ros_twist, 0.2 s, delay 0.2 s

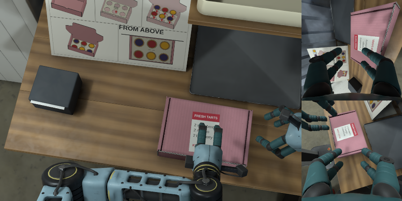R 510 -150 194, 11 56 -82, 98 -19 0, 44, tips 18 -30 131, 19 30 131, -19 31 131, -19 -30 131. L 461 -4 182, 74 6 -67, -67 -4 -74, 45, tips 19 31 131, 19 -30 131, -19 -31 131, -19 31 131. Base. Camera 168 51 1255, 32 9 -94, 23 -97 -2

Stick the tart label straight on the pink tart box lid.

finished: true
